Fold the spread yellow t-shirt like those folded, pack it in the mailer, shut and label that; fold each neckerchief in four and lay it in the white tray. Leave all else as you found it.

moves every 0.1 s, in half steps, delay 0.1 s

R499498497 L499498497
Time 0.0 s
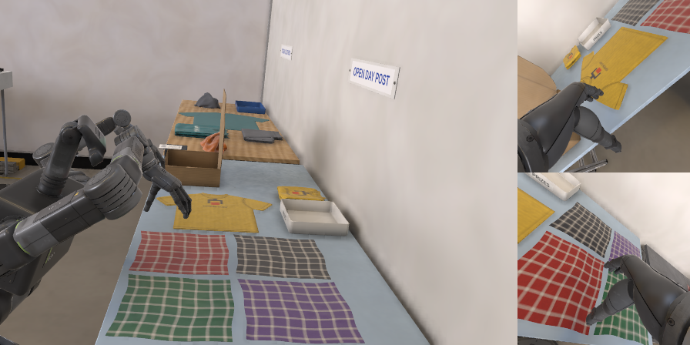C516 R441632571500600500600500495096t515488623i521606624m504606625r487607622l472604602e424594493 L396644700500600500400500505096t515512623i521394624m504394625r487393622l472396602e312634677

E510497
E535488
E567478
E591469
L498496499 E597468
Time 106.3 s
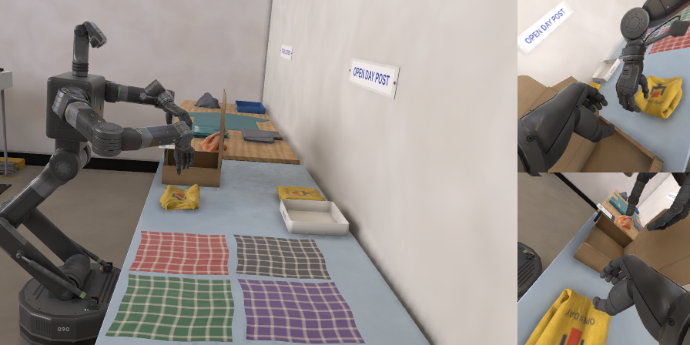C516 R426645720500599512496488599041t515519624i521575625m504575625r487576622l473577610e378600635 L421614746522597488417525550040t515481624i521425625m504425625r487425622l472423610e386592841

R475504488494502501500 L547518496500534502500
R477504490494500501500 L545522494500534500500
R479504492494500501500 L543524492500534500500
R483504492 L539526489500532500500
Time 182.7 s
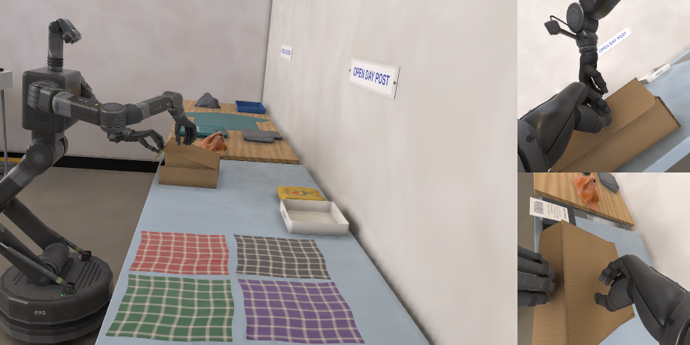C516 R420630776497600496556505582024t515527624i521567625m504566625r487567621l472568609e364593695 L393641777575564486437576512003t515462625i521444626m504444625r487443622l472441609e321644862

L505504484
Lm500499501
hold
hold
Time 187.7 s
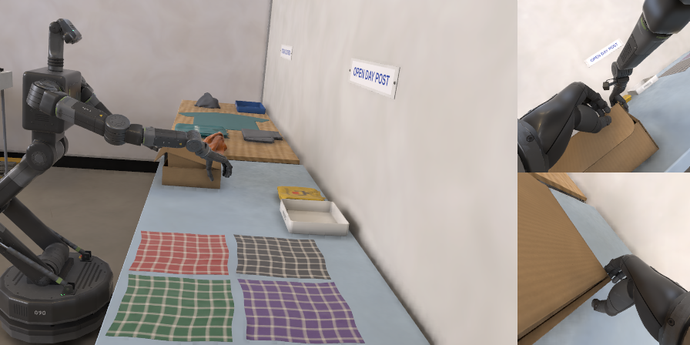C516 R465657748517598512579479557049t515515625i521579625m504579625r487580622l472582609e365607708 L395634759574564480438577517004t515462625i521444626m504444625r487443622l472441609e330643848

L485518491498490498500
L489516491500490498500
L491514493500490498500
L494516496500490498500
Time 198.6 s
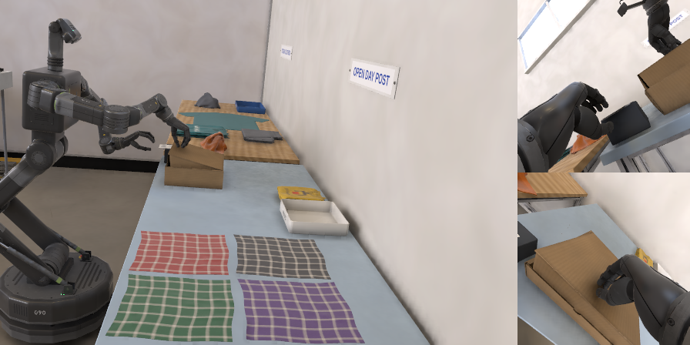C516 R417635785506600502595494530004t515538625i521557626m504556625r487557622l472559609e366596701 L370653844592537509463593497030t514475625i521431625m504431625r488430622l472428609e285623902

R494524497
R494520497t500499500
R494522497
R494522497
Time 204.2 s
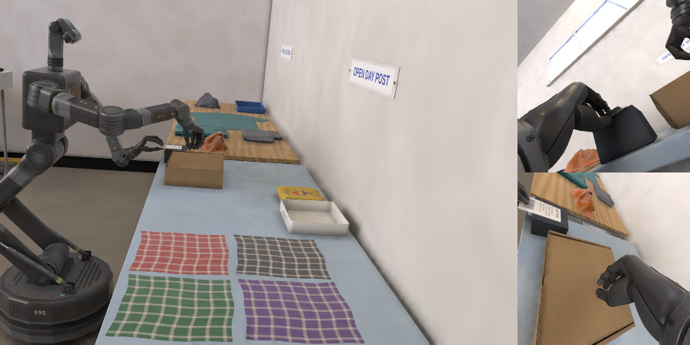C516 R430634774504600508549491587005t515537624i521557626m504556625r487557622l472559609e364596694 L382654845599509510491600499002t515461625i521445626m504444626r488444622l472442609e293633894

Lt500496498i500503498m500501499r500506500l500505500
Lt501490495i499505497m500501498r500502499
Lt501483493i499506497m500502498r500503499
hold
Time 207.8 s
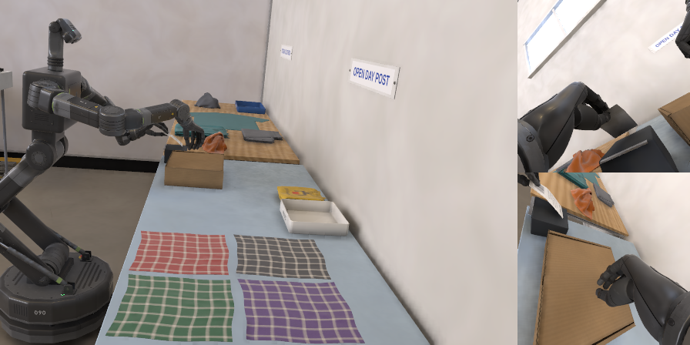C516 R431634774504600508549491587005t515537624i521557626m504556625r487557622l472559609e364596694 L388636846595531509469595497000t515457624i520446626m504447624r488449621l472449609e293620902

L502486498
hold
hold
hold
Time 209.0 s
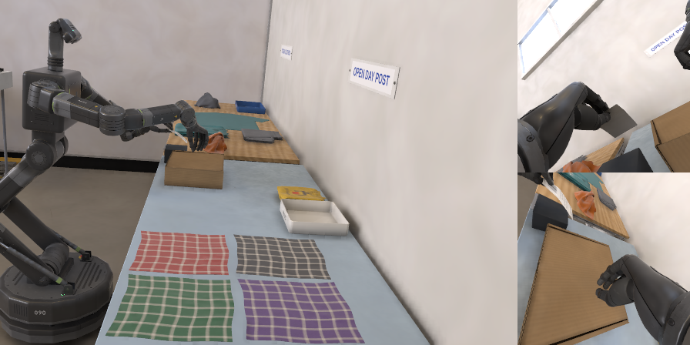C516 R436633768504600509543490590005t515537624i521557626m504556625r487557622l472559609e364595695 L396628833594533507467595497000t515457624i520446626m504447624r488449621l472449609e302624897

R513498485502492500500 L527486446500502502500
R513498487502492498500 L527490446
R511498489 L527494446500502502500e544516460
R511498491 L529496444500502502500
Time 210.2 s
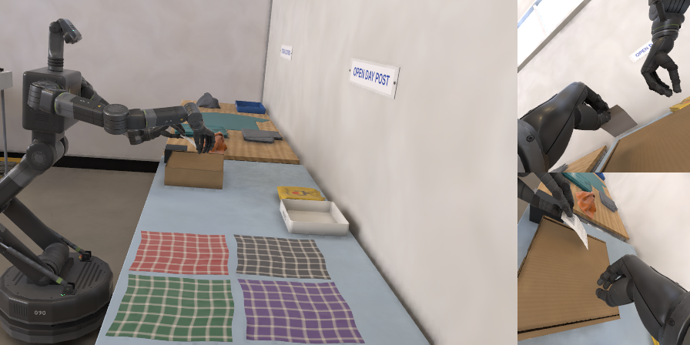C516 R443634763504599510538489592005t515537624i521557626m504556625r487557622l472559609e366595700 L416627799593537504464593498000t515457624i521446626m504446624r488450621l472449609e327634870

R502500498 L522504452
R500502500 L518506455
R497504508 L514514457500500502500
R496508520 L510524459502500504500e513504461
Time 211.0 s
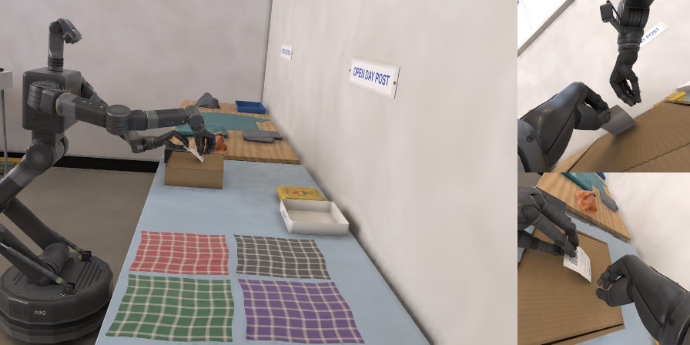C516 R443638770504599510538489592005t515537624i521557626m504556625r487557622l472559609e367596705 L423638783590543502457590499000t515457624i521446626m504446624r488450621l472449609e333637854

R488514547 L482526500500500518500
R489510535 L484518501499500514500
R492504517
L496500500
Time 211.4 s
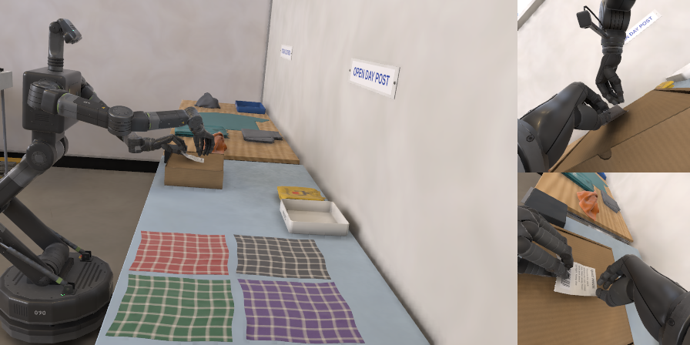C516 R441641779504599510538489592005t515537624i521557626m504556625r487557622l472559609e367598710 L420643783585553502447585498000t515457624i521446626m504446624r488450621l472449609e331639854

hold
hold
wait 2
R498496502 L498498504
hold
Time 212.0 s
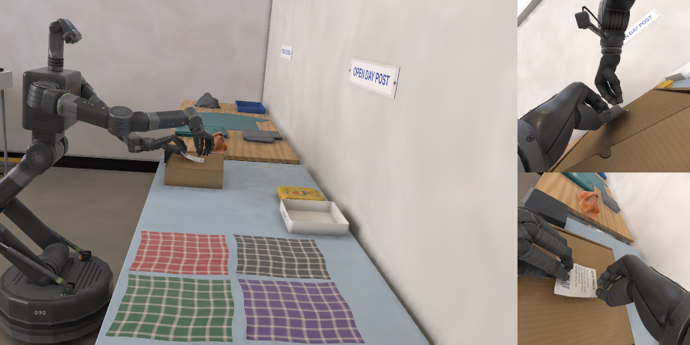C516 R441641779504599510538489592005t515537624i521557626m504556625r487557622l472559609e367599710 L420643783585553502447585498000t515457624i521446626m504446624r488450621l472449609e331640854

hold
hold
R495500508498500500500
R495504516496500502500
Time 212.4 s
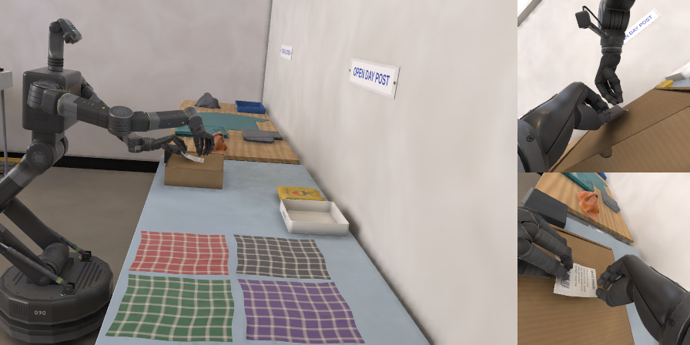C516 R441641779504599510538489592005t515537624i521557626m504556625r487557622l472559609e367598710 L420643784585553502447585498000t515457624i521446626m504446624r488450621l472449609e331640854

R494508524494500501500
R496512526494500503500
R496516524492500503500
R494518518
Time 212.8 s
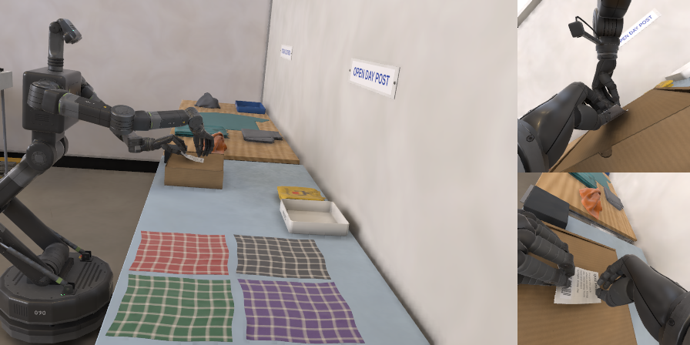C516 R441643783502600506538494592005t515537624i521557626m504556625r487557622l472559609e368598715 L420643784585553502447585498000t515457624i521446626m504446624r488450621l472449609e331640854

R495520512496500502500
R495522508
R496520506
R496514502
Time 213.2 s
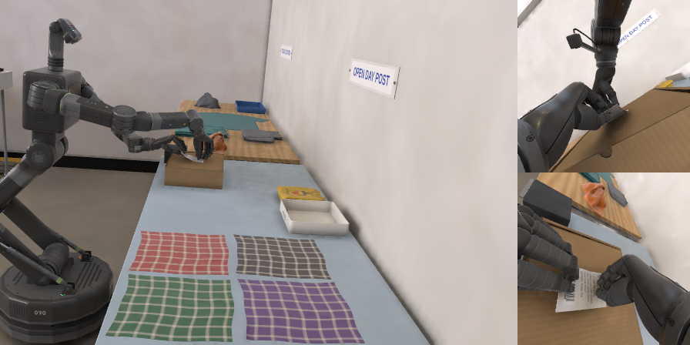C516 R440648786501600503538497592005t515537624i521557626m504556625r487557622l472559609e368599719 L420643784585553502447585498000t515457624i521446626m504446624r488450621l472449609e331640854

R496510500
hold
hold
Lt500495498i500504499m500503499
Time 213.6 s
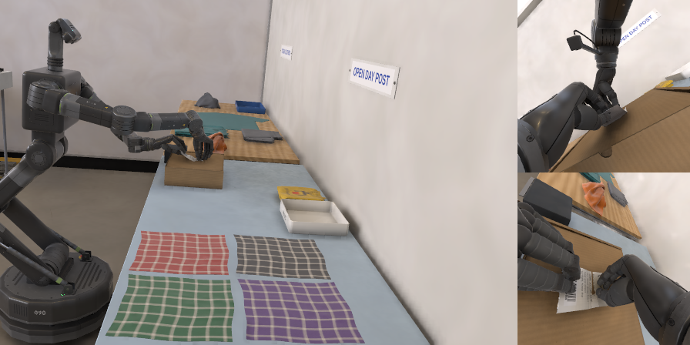C516 R440648786501600503538496592004t515538624i521557626m504556625r487557622l472559609e367599720 L420643784585553502447585498000t515457624i521446626m504446624r488450621l472449609e331639854

Rt499500501 Lt500501500i500501500m500500501
Li500499500m500499500r500499500l500499500
Lt500501500i500498500m500498500r500498500l500498500
Rt499499500 Lt500502500i500497500m500497500r500497500l500497500
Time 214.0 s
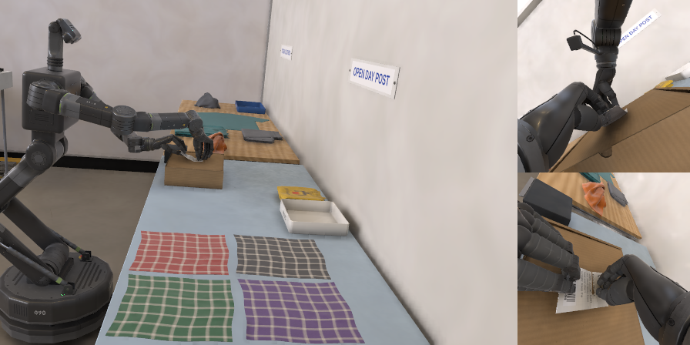C516 R440648786501600503538496592003t515538625i521557626m504556625r487557622l472559609e367599720 L420643784585553502447585498000t515459625i521446626m504446625r488450621l472449609e331640854

Lt500503500i500497500m500497500r500496500l500496500
Lt500510500i500492500m500492500r500492500l500491500
Lt500511499i500494499m500494500r500491500
Rt499498500 Lt500510499r500493500l500493500
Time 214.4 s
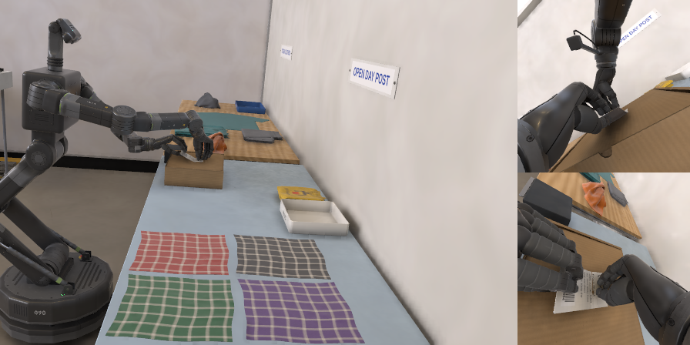C516 R440648786501600503538497592004t515538624i521557626m504556625r487557622l472559609e368599720 L420643784585553502447585498011t515466625i521440626m504439625r488443621l472441609e331640854

Ll501495500
hold
Lt499500500
Rt498499501 Lt499499500
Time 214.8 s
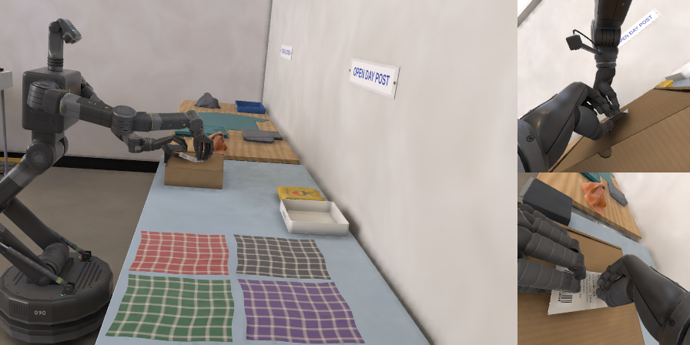C516 R440648786501600503538497592004t516537624i521557626m504556625r487557622l472559609e368599720 L420643784585553502447585498021t516473624i521438625m504438625r488438621l473435609e331639854

Lt499498500
Lt499497500
L496498500t499497500
L484496501t499497500
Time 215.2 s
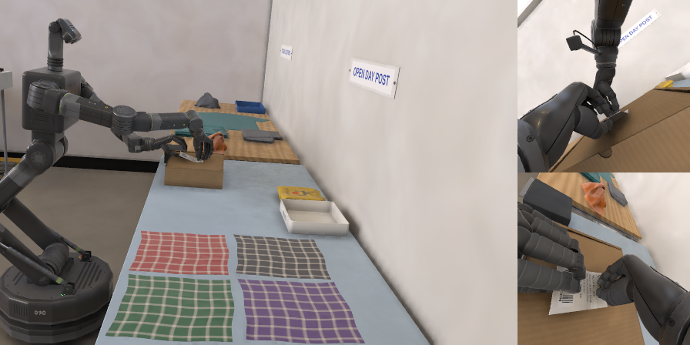C516 R440648786501600503538496592004t515538625i521557626m504556625r487557622l472559609e368599720 L420643784585553502447585498018t515471624i521438625m504438625r488438621l473435609e331639854

L472494500500500502500
L458490498502500504500e493502513
Rt496499500 L448484498501502506500t500498500e492500517
Rt496499500 L453482510499504506500t501500500
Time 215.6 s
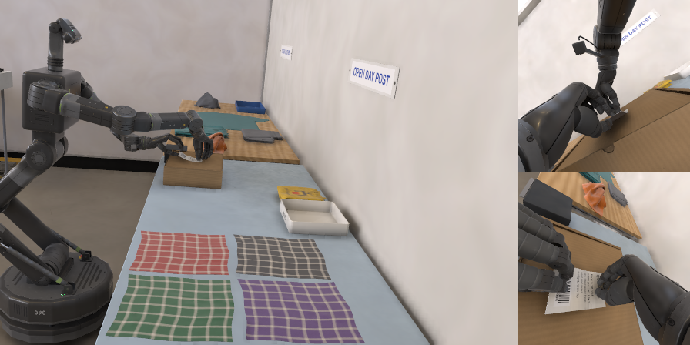C516 R440648786501600503538497592004t517538625i521557626m504556625r487557622l472559609e368599720 L414642783584554502446584499016t514469624i521438625m504438625r488438621l473435609e330640855

Rt496498500 L458480525499506508500
L464478541501506508500
Rt495498500 L468476549501506508500
L473476554499506510500e484474565
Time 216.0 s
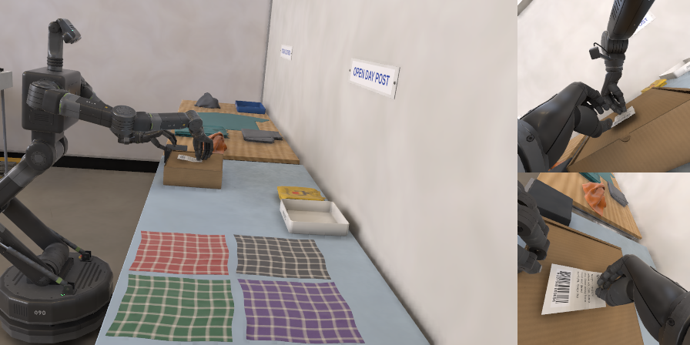C516 R440648786501600503538496592004t516538624i521557626m504556625r487557622l472559609e367599720 L406639789581559499441581501016t515469624i521438625m504438625r488438621l473435609e327639863

L480476550499506512500
L486474549501506512500
Rt495498500 L488476549503506512500
L490476549501506512500
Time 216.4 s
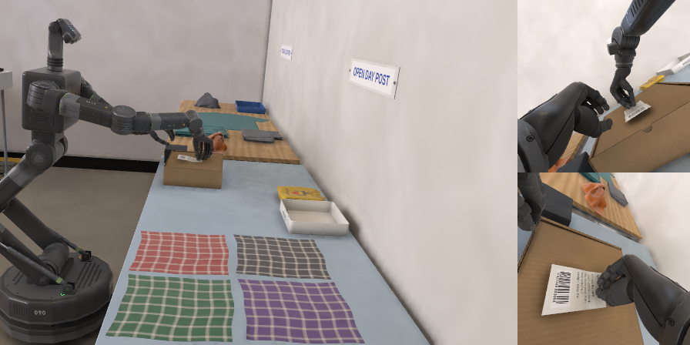C516 R440648786501600503538497592004t516537624i521557626m504556625r487557622l472559609e367599720 L401634799576565496435576504017t515469624i521438625m504438625r488438621l473435609e324634875

L492474549501506512500
Rt495499500 L492474551501504512500e485450555
L494476550503504512500e483448553
L496478542501504510500e484458543
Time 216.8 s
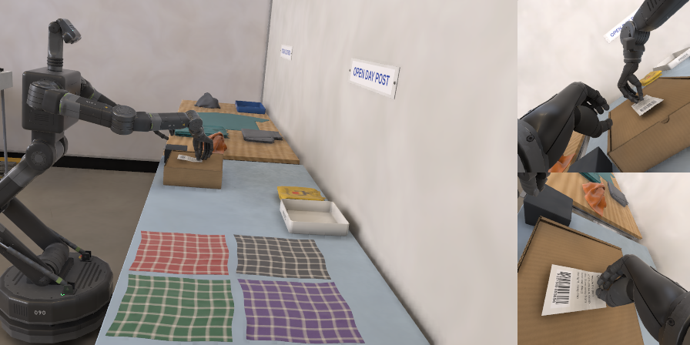C516 R440648786501600503538497592005t516537624i521557626m504556625r487557622l472559609e367599720 L399630809570571494429570507017t515469624i521438625m504437625r488438621l473435609e320626886

Rt495499500 L497484530501504508500
L499492516
hold
hold
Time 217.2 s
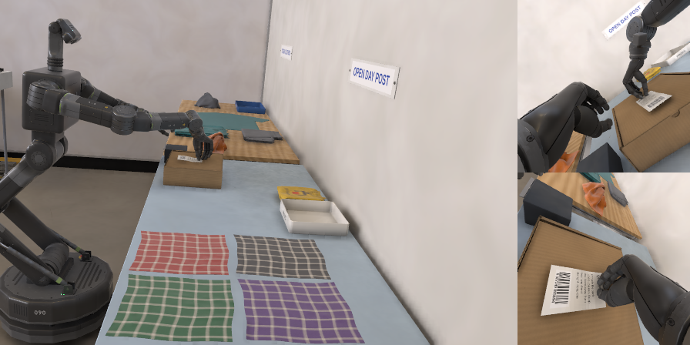C516 R440648786501600503538497592004t513537624i521557626m504556625r487557622l472559609e368600720 L398627814567574493426567509017t515469624i521438625m504437625r488438621l473435609e317620892

Rt498498500
hold
Rt500498501 L498500496
L501500494
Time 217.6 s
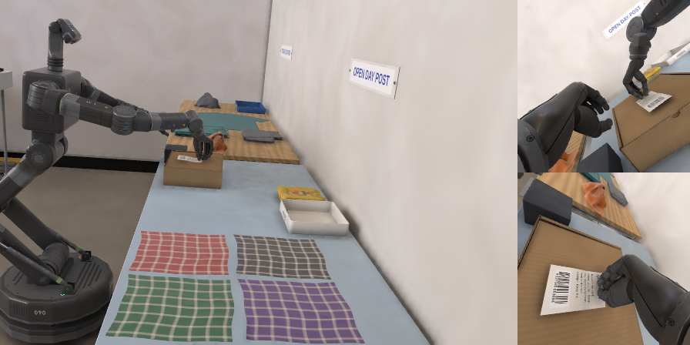C516 R440648786501600503538497592004t512538624i521557626m504556625r487557622l472559609e368600720 L398627814567574493426567509017t515469624i521438625m504437625r488438621l473435609e317620892

Rt501498501
L500498498
Rt501498501
Rt501497501
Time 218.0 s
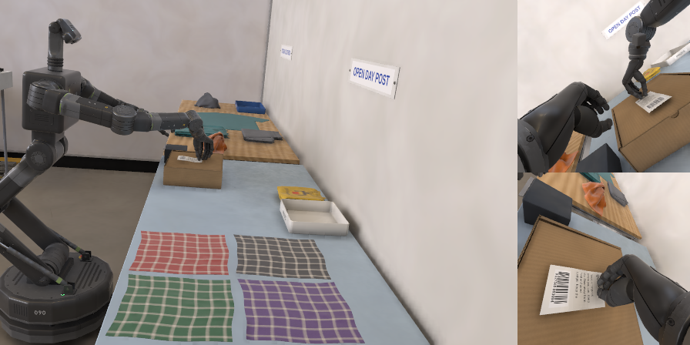C516 R440648786501600503538496592003t513538624i521557626m504556625r487557622l472559609e368599720 L398628814567574493426567509017t515469624i521438625m504437625r488438621l473435609e317620892

R498508498500498500500t502494501i500503500m500503500r500503500l500503500
R494498497500488500500t502487501i500508500m500508500r500509500l500508500
R488486497500478500500t503481501i500511500m500511500r500509500l500508500
R474482496500470500500t503481501r500509500l500509500
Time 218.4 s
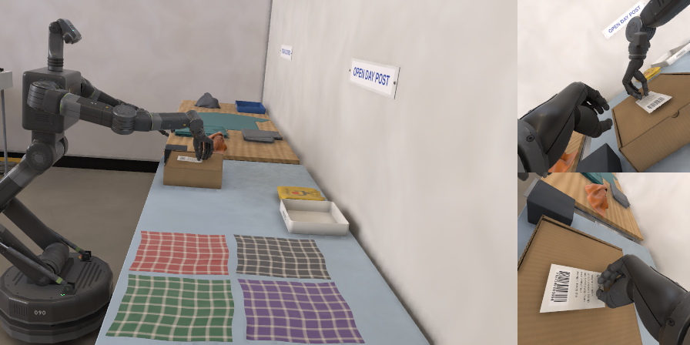C516 R440648786501600503534497594015t515531625i521562626m504562625r487563622l472564609e368599721 L399628814567574493426567509017t515469624i521438625m504437625r488438621l473435609e317620892

R464486495500468498500t501494500r500505500e499494486
R468504495500474500500t499503499e497502492
R480518496502484500500t499506499e498508502
R492520499
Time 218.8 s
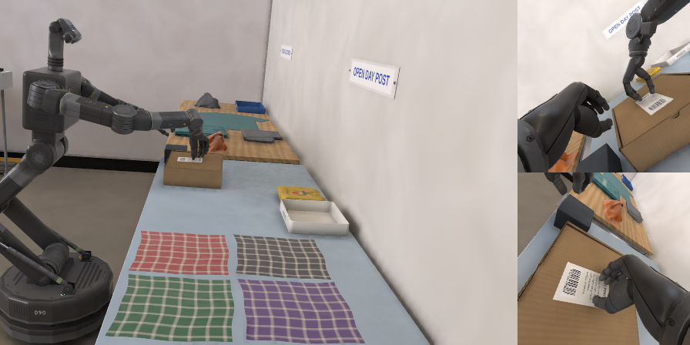C516 R434647785501600503515497599031t516522625i521568626m504568625r487569622l472571609e368598719 L398627814567574493426567509017t515469624i521438625m504437625r488438621l473435609e317620892

R498508498500498500500
R498510498t499502500
R498506500500498500500t499502500
R494494499500494500500t499502501
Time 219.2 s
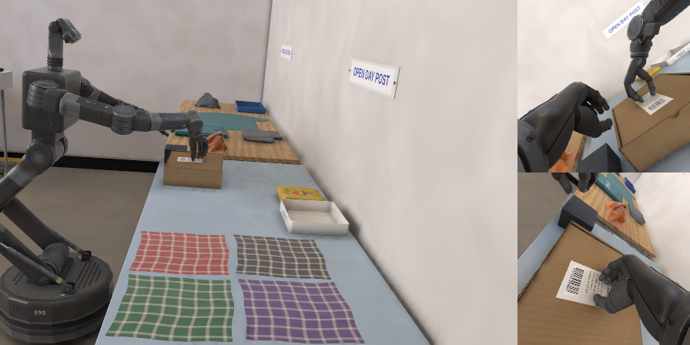C516 R434648785501600503513497599029t515524624i521568626m504568625r487569622l472571609e367599720 L398627814567574493426567509017t515469624i521438625m504437625r488438621l473435609e317620892

R490480499502490500500t499502501
R478478498502486500500t500502500
R468484497500484500500t500500499
R470508495500488500500t500499500
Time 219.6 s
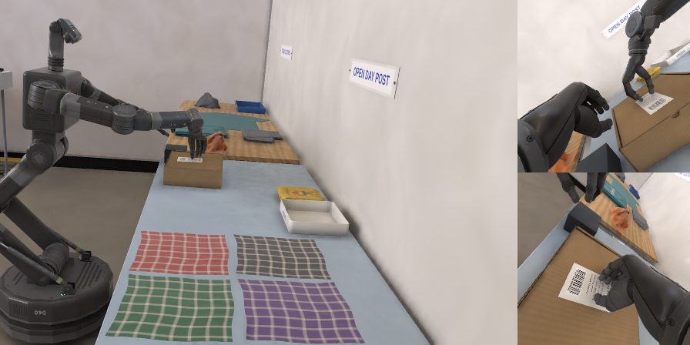C516 R431646785500600503506497600027t515526625i521568626m504568625r487569622l472571609e368599719 L399628814567574493426567509017t515469624i521438625m504437625r488438621l473435609e317620892

R482522496500492500500t500499500
R492524499
R498512500
hold
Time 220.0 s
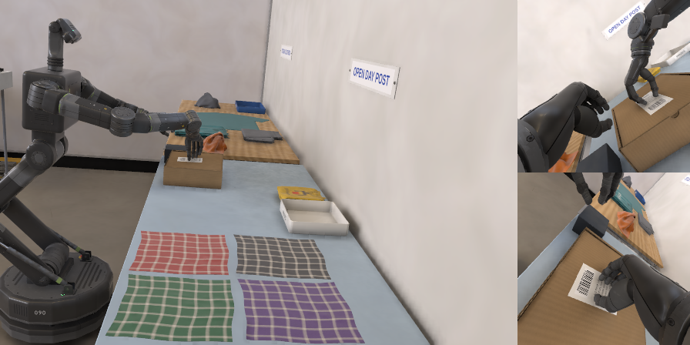C516 R428648785500600503501497600028t515525624i521568626m504568625r487569622l472571609e367601717 L398627814567574493426567509017t515469624i521438625m504437625r488438621l473435609e317620892

R498506498
R494492499
R488476499
R478472498t501500500
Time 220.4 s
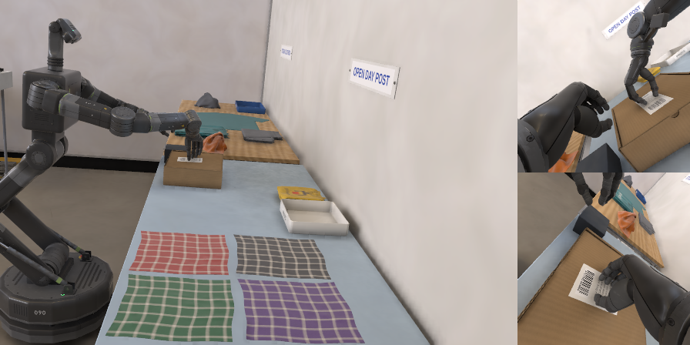C516 R428648785500600503501497600028t515525624i521568626m504568625r487569622l472571609e367601717 L399628814567574493426567509017t515469624i521438625m504437625r488438621l473435609e317620892

R468482495
R472510498
R482530496
R494528499e496508496
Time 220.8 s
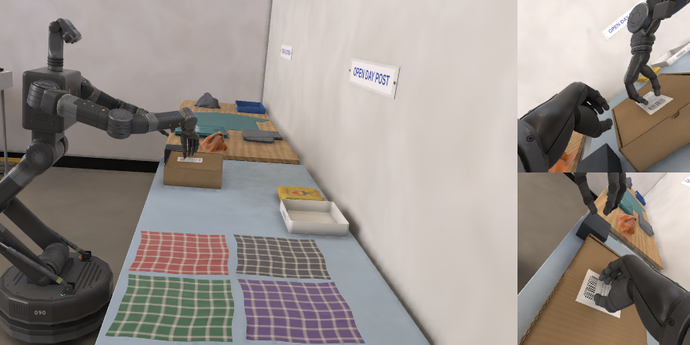C516 R423647784500600503501497600028t515525624i521568626m504568625r487569622l472571609e366602711 L398627814567574493426567509017t515469624i521438625m504437625r488438621l473435609e317620892

R496514500e500502498
R498510500
R498506498
R494488498t500501500
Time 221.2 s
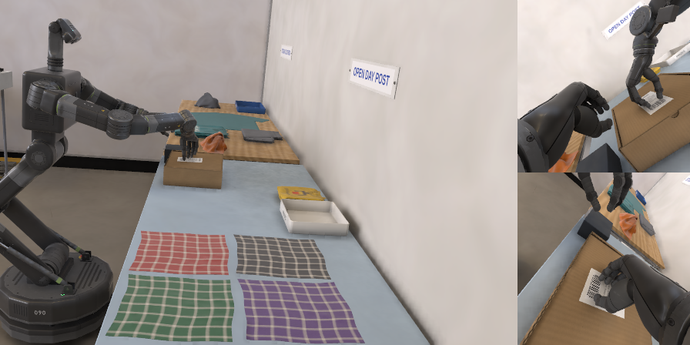C516 R423648784500600503501497600028t515525624i521568626m504568625r487569622l472571609e366602710 L398627814567574493426567509017t515469624i521438625m504437625r488438621l473435609e317620892

R488470497
R478464498
R470480497
R474514498
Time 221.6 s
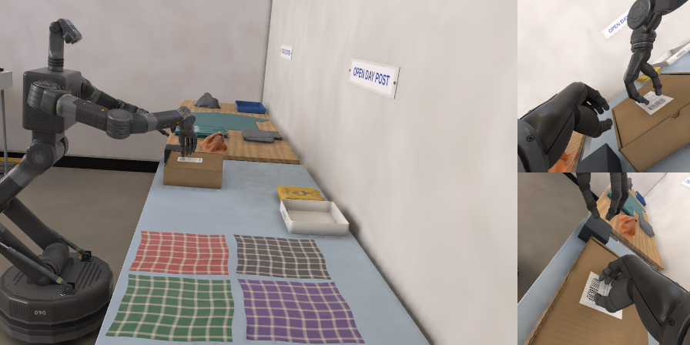C516 R420644784500600503501497600027t515526624i521568626m504568625r487569622l472571609e366601708 L399628814567574493426567509017t515469624i521438625m504437625r488438621l473435609e317620892

R484536499
R494534499
R498516500
Rt499500500
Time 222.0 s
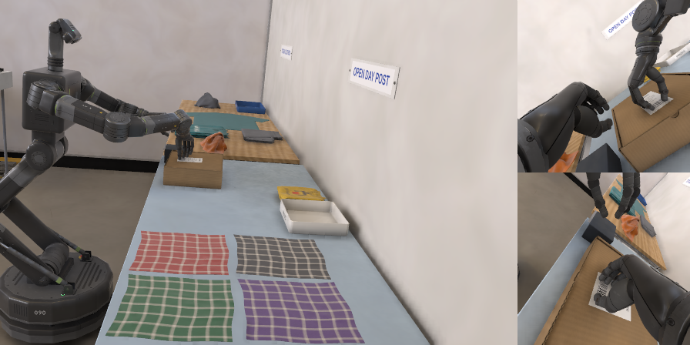C516 R418648784500600503501497600027t516526624i521568626m504568625r487569622l472571609e365604705 L398627814567574493426567509017t515469624i521438625m504437625r488438621l473435609e317620892

hold
hold
R497488494502504500500t500500501 L500498504499498506500
R493468487504508500500 L499496508501496512500
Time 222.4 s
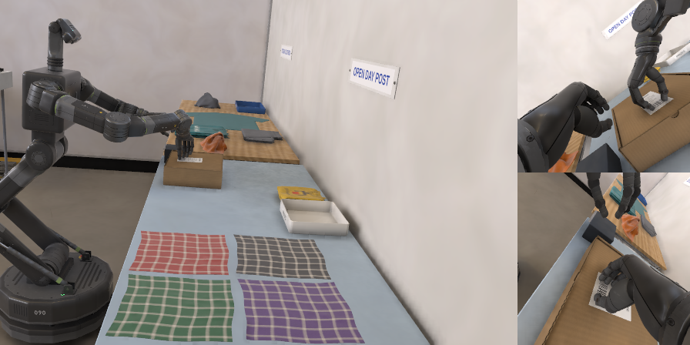C516 R418648784500600503501497600027t515526624i521568626m504568625r487569622l472571609e365604705 L398628814566574493426567509017t515469624i521438625m504437625r488438621l473435609e317620892

R492450481506516499500e494480455 L499494512503494516500
R488448477504524498500 L497494512502494518500
R486458475502532498500 L497496512500494518500
R486470475502536498500 L499496512501496516500
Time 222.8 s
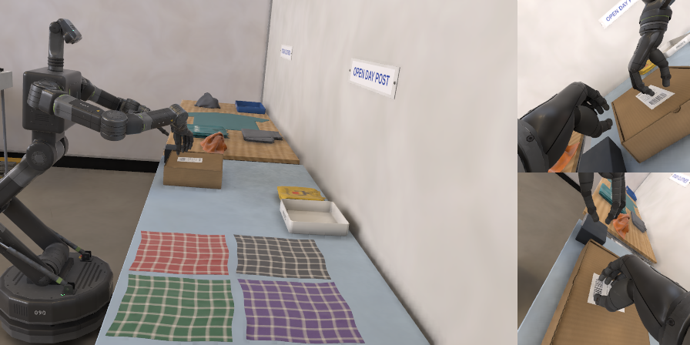C516 R416640781501600505514495599027t515525625i521568626m504568625r487569622l472571609e364601698 L398627816558582496419558506017t515469624i521438625m504437625r488438621l473435609e319617892

R486478475504538496500 L501498512501496514500
R486480475504538496500 L501498512501498512500
R486480475504538498500 L499498510501498512500
R486480475504538498500 L497498508501498512500
